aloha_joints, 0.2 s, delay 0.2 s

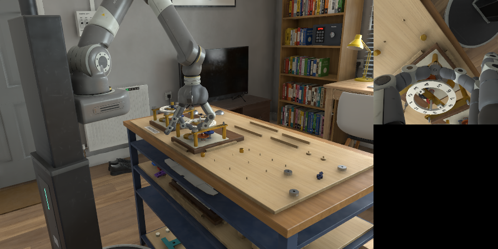R joints -20 36 -61 138 47 44 135, 354 -205 107, 1 0 -100, -60 80 -1, 17, tips 0 -22 158, 30 103 173, 0 18 161, -30 94 176. Torso joints 835. Base. Camera -375 -1000 461, 63 72 -30, 74 -67 -5
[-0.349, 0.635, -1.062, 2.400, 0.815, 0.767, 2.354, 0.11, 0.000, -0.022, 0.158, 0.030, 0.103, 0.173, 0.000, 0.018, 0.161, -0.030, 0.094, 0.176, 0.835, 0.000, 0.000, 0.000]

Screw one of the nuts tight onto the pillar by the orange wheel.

[-0.380, 0.686, -1.105, 2.392, 0.836, 0.827, 2.516, 0.01, 0.000, -0.005, 0.148, 0.030, 0.108, 0.170, 0.000, -0.008, 0.144, -0.030, 0.095, 0.176, 0.835, 0.000, 0.000, 0.000]
